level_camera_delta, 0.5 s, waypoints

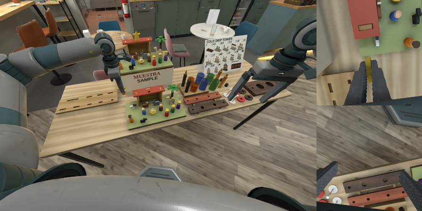R 396 359 309, 0 100 0, -99 0 11, 128. L -219 454 463, 0 100 0, 26 0 -97, 10. Base. Camera 639, 0 80 60, 100 0 0

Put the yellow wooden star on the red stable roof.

R500500500500500500500 L637474521500500499490 B500500500
